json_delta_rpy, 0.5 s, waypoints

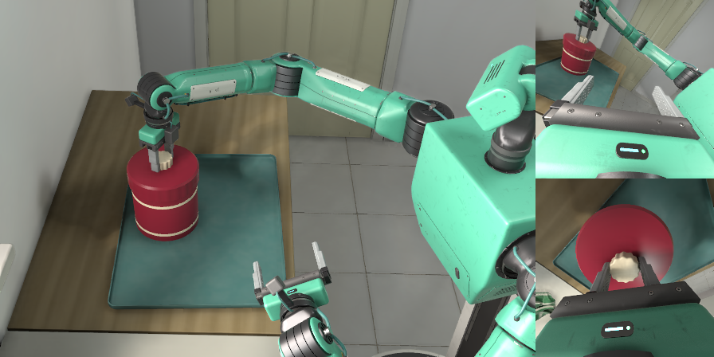R 673 -474 1099, 0 0 -100, -69 -72 0, 51. L 513 25 1216, -17 -98 -8, -93 13 34, 110. Base. Camera 838 826 2169, -25 -71 -66, -95 30 4

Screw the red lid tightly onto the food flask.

{"right": {"position": {"x": -0.6, "y": 0.1, "z": -10.7}, "rotation": {"roll": -0.1, "pitch": 0.0, "yaw": -58.8}, "grip": 0.37}, "left": {"position": {"x": 1.0, "y": -0.5, "z": -0.3}}}
